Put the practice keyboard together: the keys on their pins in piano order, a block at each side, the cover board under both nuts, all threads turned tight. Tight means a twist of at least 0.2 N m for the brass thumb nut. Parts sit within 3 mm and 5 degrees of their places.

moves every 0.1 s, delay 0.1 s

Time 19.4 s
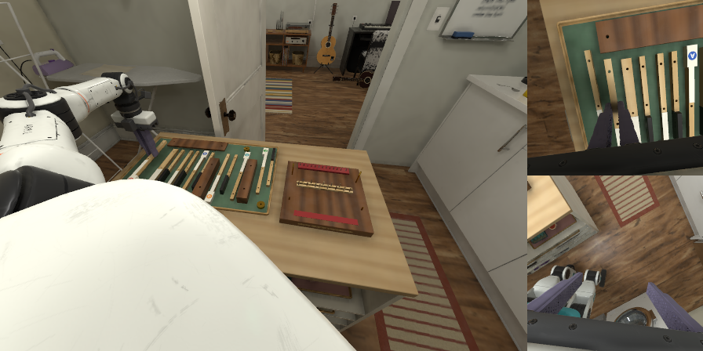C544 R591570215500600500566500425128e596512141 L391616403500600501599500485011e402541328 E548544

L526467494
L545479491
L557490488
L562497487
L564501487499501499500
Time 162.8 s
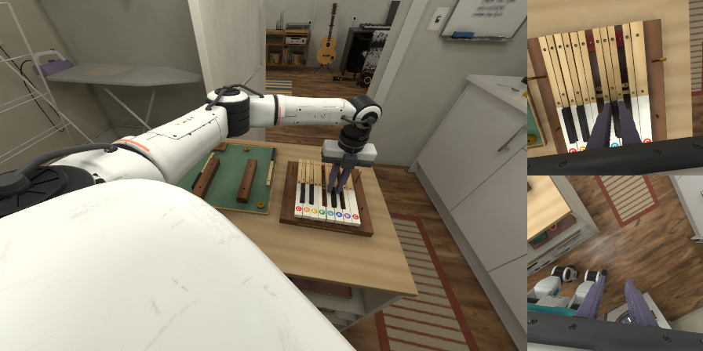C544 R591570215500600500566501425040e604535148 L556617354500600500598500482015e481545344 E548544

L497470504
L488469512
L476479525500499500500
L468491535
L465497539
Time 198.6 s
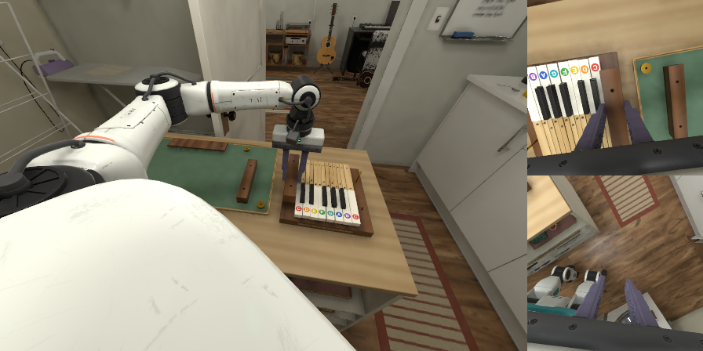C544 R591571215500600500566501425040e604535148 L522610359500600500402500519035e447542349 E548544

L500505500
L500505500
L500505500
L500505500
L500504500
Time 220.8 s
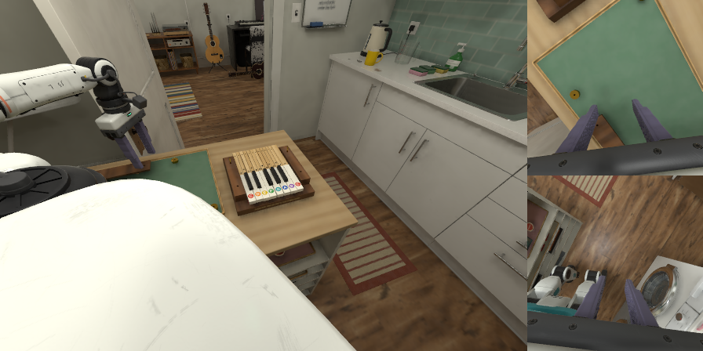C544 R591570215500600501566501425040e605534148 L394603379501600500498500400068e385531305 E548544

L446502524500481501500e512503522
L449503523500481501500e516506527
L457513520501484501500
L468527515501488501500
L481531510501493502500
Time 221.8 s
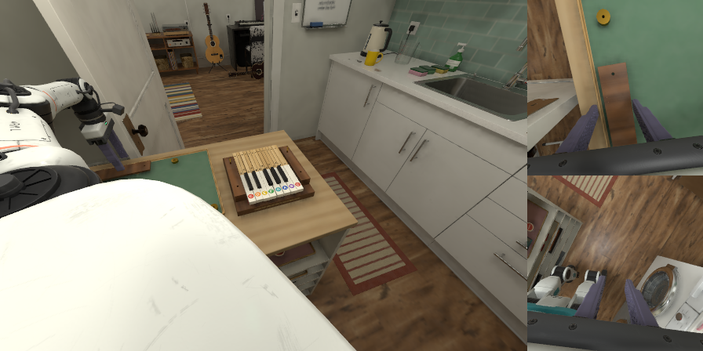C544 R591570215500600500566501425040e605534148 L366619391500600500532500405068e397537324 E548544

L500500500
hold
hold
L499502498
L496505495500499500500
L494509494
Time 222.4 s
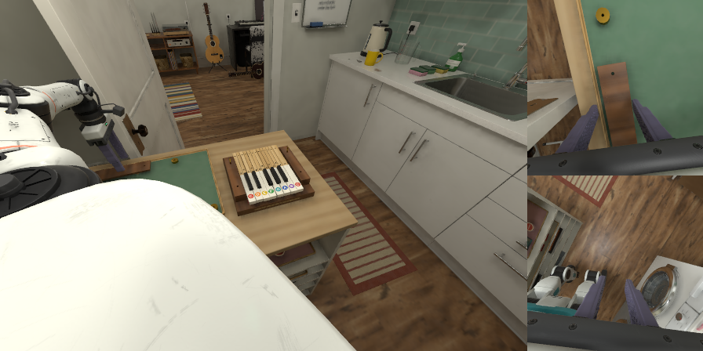C544 R591570215500600500566501425040e605534148 L366620390500600500532500405068e397537324 E548544

L494513494500499500500
L497514496500499500500
L499511499
L500508500
L500506501
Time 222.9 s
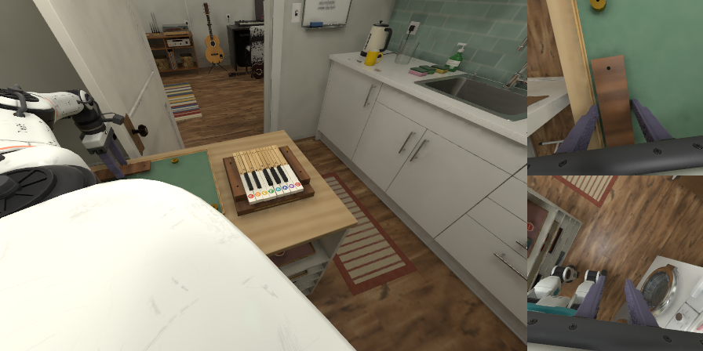C544 R591570215500600500566501425040e605534148 L364627388500600500534500406068e397539324 E548544

hold
L500501500
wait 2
L500500500500500500460
L500500500500500500460
L500500500500500500460
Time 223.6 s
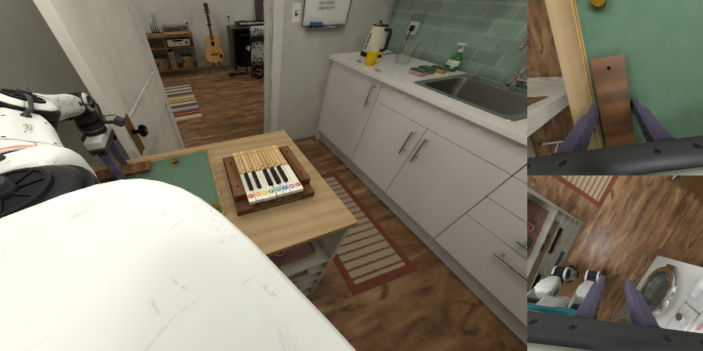C544 R591570215500600500566501425040e605534148 L364628388500600500534500406068e398539324 E548544

L500500500500500500460
L500499500500500500490
L501495500500500500490
L500489500500500500490
L500476500
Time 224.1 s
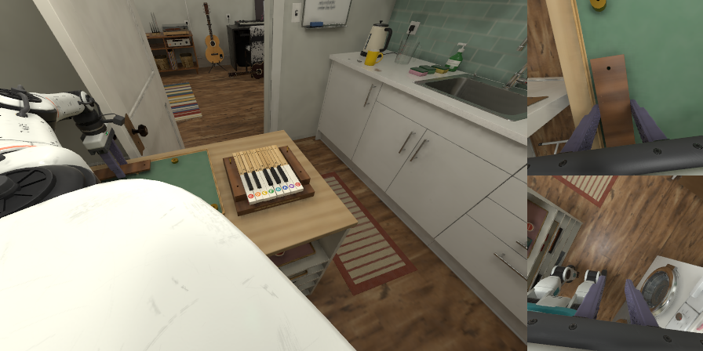C544 R591570215500600500566501425040e605534148 L364626388500600500533500406059e397539324 E548544

L501464500
L507457500
L517456501
L536468503e490494487
L554485504e493497490
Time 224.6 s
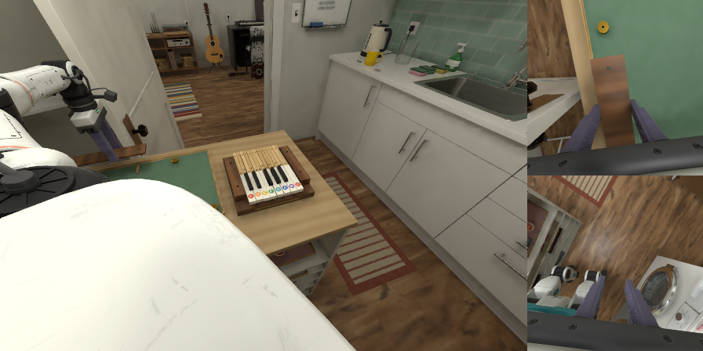C544 R591570215500600500566500425040e605535148 L369606389499600500534500406059e392533318 E548544

L564496505e497498495
L567500504499501499500
L568500504
L568501504
L567501505
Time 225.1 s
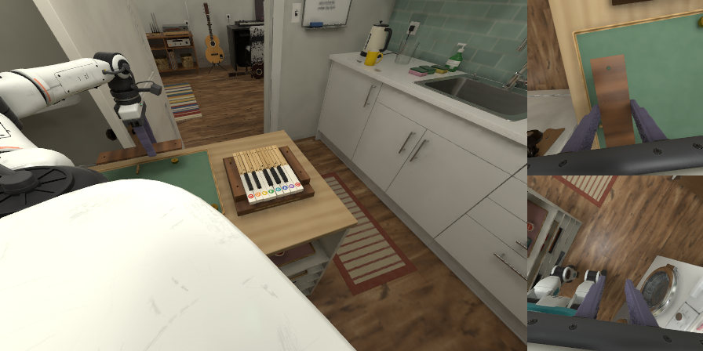C544 R591570215500600500566500425040e605535148 L408604392499600500533500406059e393532318 E548544

L567500505500501499500
L567500504
L566500504500501500500
L566500505
L566500505
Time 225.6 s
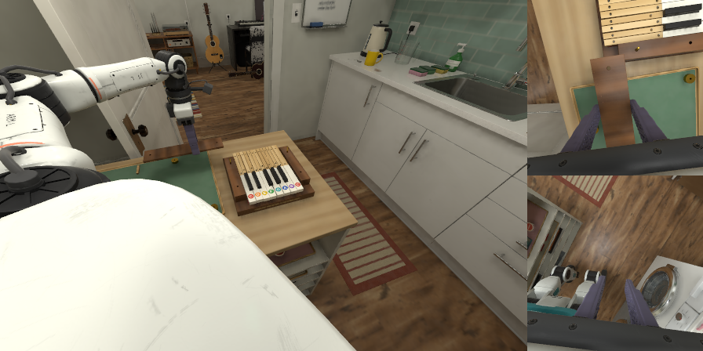C544 R591570215500600500566500425040e605535148 L442604394499600500532500405059e401534328 E548544

L566500505500501499500
L566500505
L566500505e544505525
L566500505
L564498505501501500500
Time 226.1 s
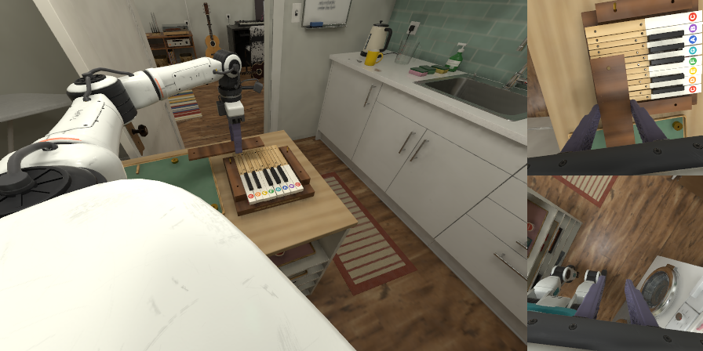C544 R591570215500600500566500425040e605534148 L479604396500600499531499405059e423539342 E548544

L559500504
L546505504
L531511503
L516512501
L506509501
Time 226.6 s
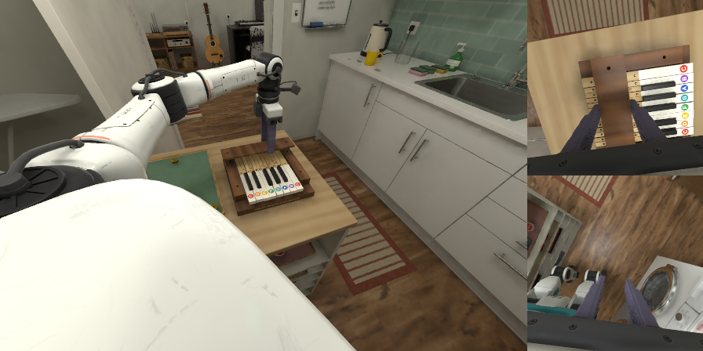C544 R591570215500600500566500425040e605534148 L504607398499600500530500405059e446541349 E548544

L501505500
L499502500
hold
hold
hold
L500502500
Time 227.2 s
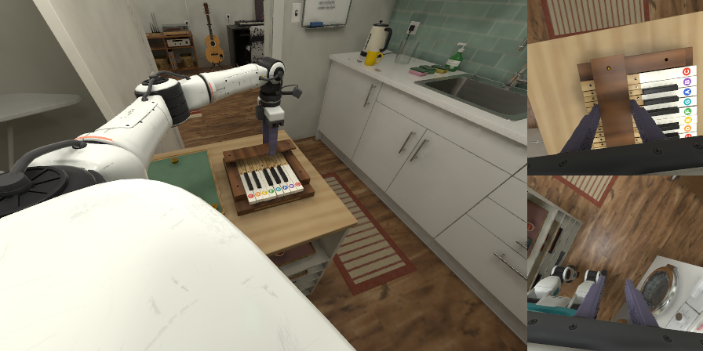C544 R591570215500600500566501425040e605534148 L505609398500600500530500405059e448542349 E548544

L500503500
L500504500
L500505500
L500505500
L500505500
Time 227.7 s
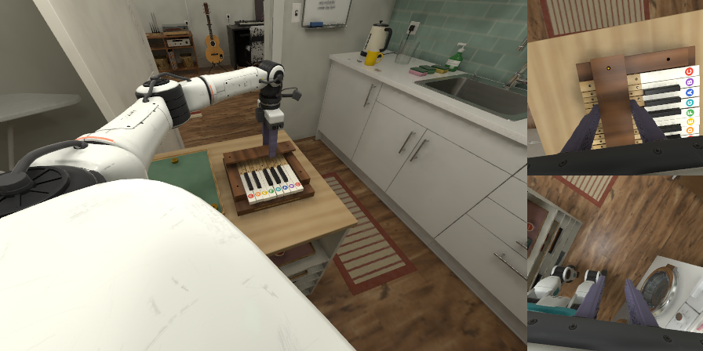C544 R591570215500600500566501425040e605534148 L504611398500600500530500405059e448543349 E548544

L500505500
L500505500
L500505500
L500505500
L500505500
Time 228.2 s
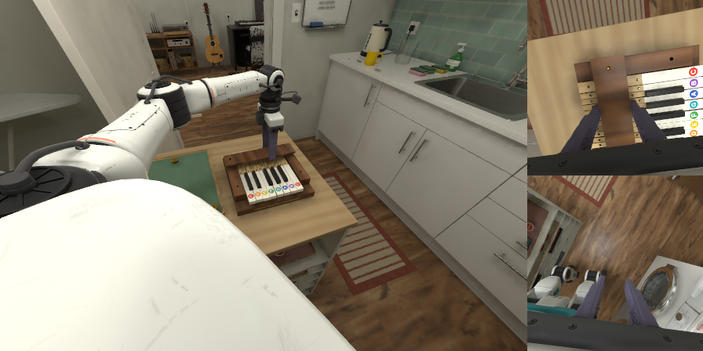C544 R591570215500600500566501425040e605534148 L505614398500600500530500405059e448544349 E548544

L500505500
L499505500
L499504500
L500502500
hold
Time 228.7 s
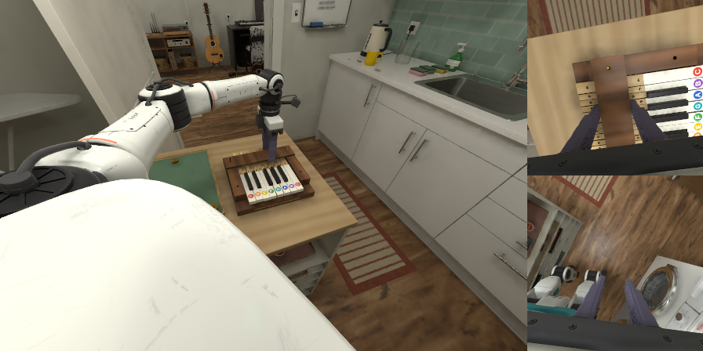C544 R591570215500600500566501425040e605535148 L504616398500600500530500405059e448545349 E548544

hold
L500501500500500500510
L500501500500500500508
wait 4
L500499500
L500495500
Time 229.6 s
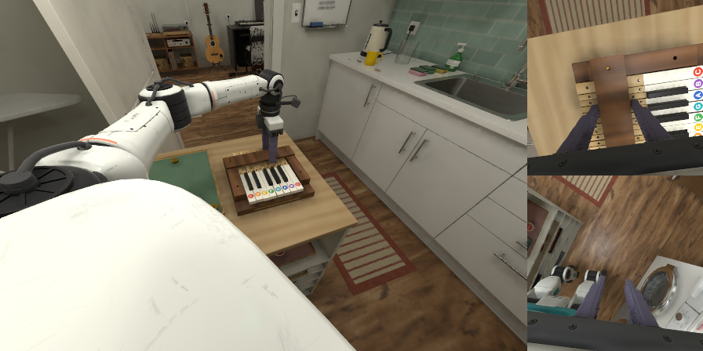C544 R591570215500600500566501425040e605534148 L504616398500600500530500405067e448545349 E548544

L500489500
L500481500
L500477500
L500479500
L500484501
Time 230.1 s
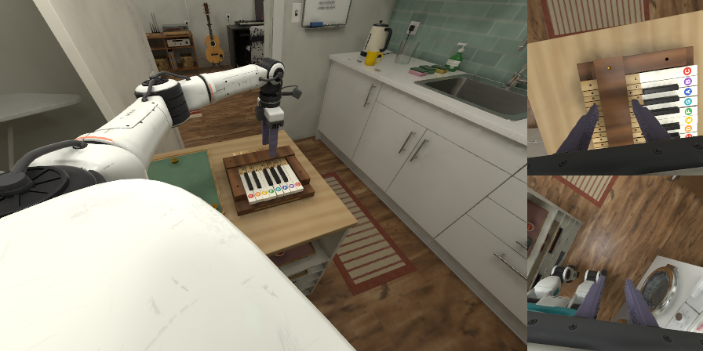C544 R591570215500600500566501425040e605534148 L504608398500600500530500405067e448543349 E548544

L500490500
L501494500
hold
hold
hold
L495501500500498500468
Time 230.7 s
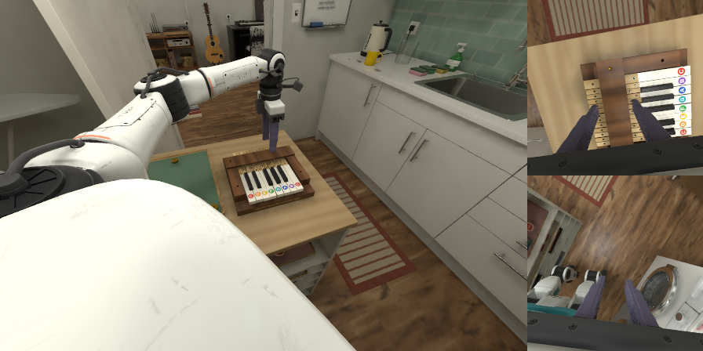C544 R591570215500600500566501425040e605534148 L505604398500600500530500405067e448541349 E548544

L489500500500496500500
L480500501500492500500
L471500502500488500500
L460500503500484500500
L450500503499480500500
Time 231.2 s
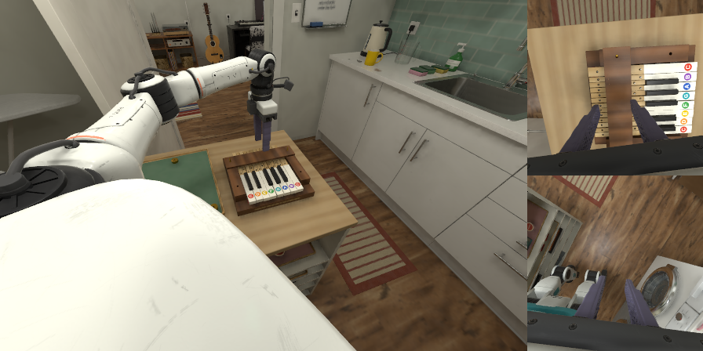C544 R591570215500600500566501425040e605534148 L494604399500600501544501410039e437541347 E548544

L443500503499478500500
L440500503500476500500
L439500504500475500500
L438500504500475500500
L438500504500475500500
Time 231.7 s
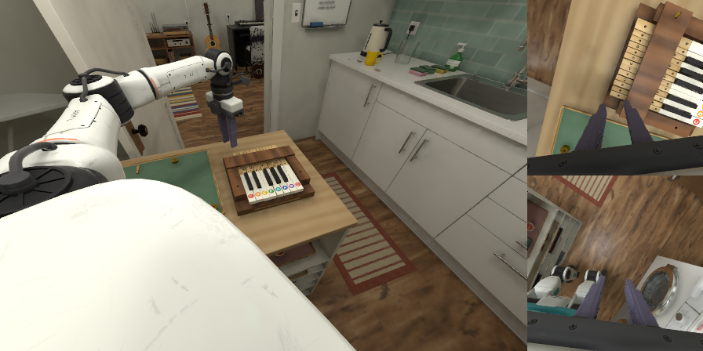C544 R591570215500600500566501425040e605535148 L465604401500600500576500435035e420539341 E548544

L438500504500475500500
L439500504500476500500
L439500504499476501500
L439501503499476501500
L442504503500477500500
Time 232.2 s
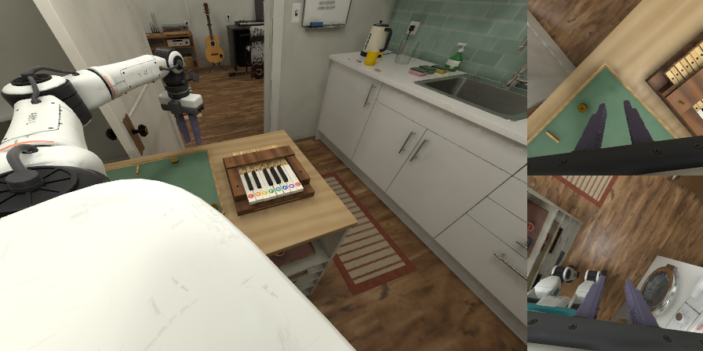C544 R591570215500600500566501425040e605534148 L431604403500600500597500477035e406536332 E548544

L453516503501481500500
L468527502501487501500
L484529501500493501500
L494526501
L499518501
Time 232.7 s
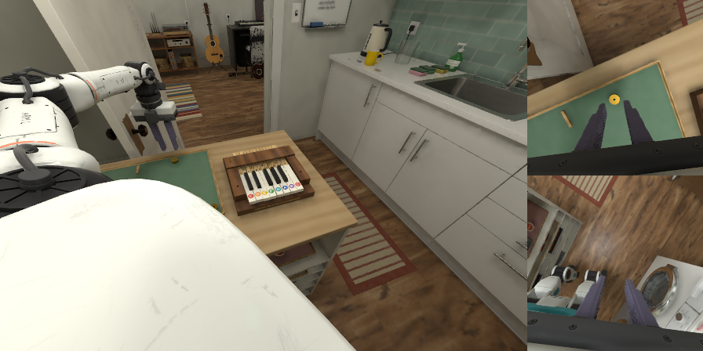C544 R591570215500600500566501425040e605534148 L409614404500600500600500508035e404536330 E548544

L500510500
L500504500
L500501500
hold
hold
L500505499
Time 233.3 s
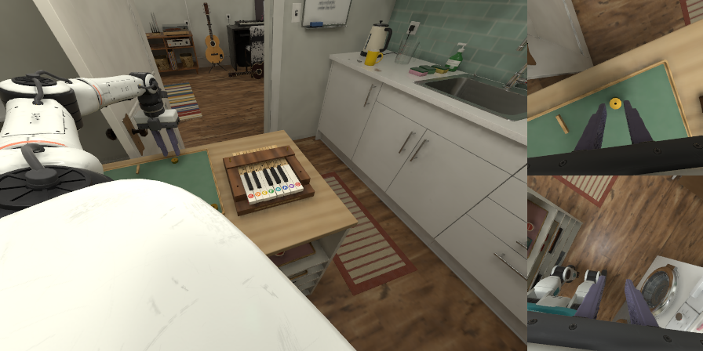C544 R591570215500600500566501425040e605534148 L408619405500600500600500508035e405537331 E548544

L501510499
L501514499
L500515500
L500513500
L500510500
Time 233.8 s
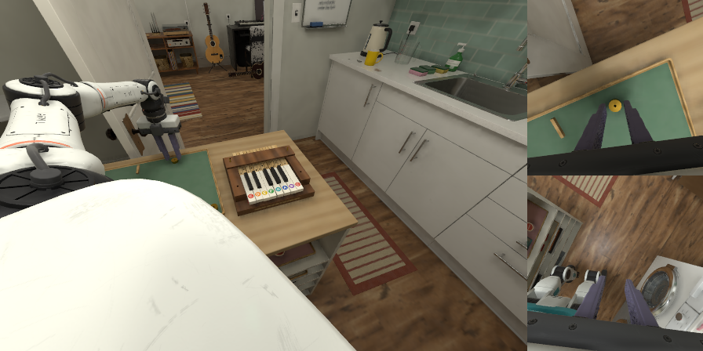C544 R591570215500600500566501425040e605534148 L409626404500600500600500508035e406538332 E548544

L499507500
L500506500
hold
hold
hold
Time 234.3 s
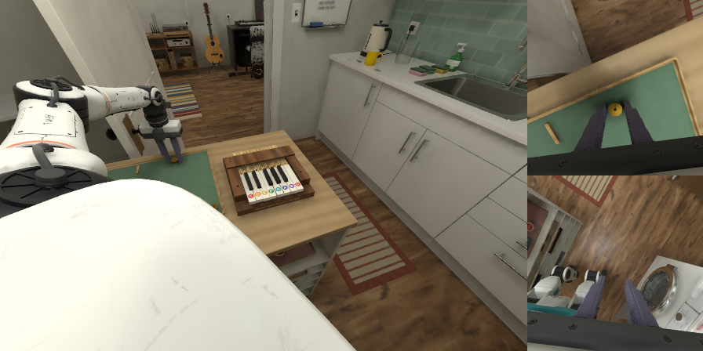C544 R591570215500600500566501425040e605534148 L409629404500600500600500508035e407538333 E548544

L500500500500500500465
hold
L500500500
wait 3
L500496500
L500490500
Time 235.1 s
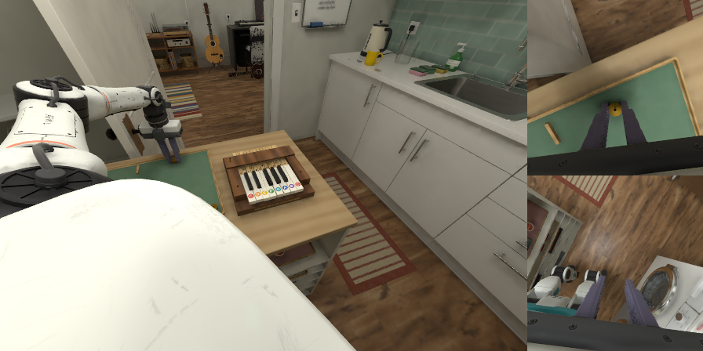C544 R591570215500600500566501425040e605534148 L408629404500600500600500508024e407538333 E548544

L500480500
L500467500
L501458499500498500500
L505453498500496500500
L515460496500488500500
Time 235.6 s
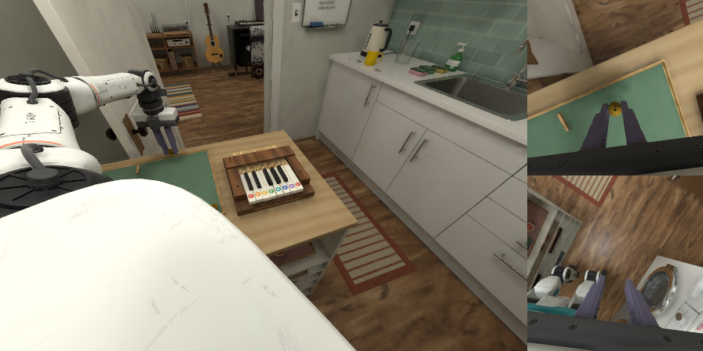C544 R591570215500600500566500425040e605534148 L409612404500600500599500510024e402535329 E548544

L529476492499476500500
L540490489499468500500e498502499
L544498488500465500500
L544500488500464499500
L544500487499463499500
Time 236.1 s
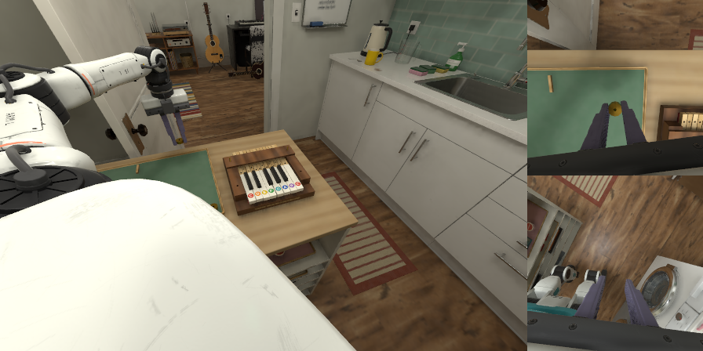C544 R591569215500600500566500425040e605534148 L425602400499600501585500552024e401534328 E548544

L544500487499463499500
L544501488500464500500
L544500488500464500500
L544500487499463499500
L541500488499465499500
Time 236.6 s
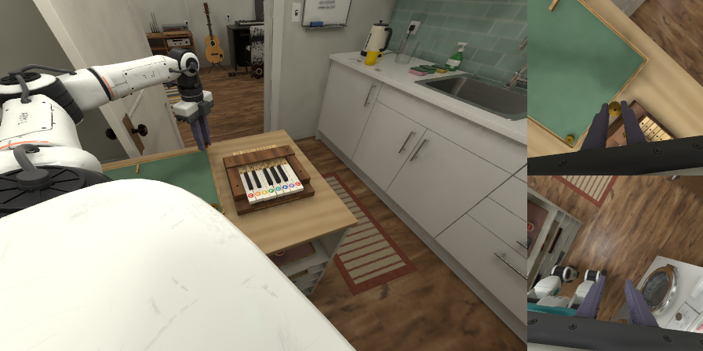C544 R591569215500600500566500425040e605534148 L449602393499600501532500595024e405535332 E548544

L537500490500469500500e514502510
L530503492500475500500e511501509
L521509494500482499500e508502506
L512512496500489499500e504502503
L505510498e501501502
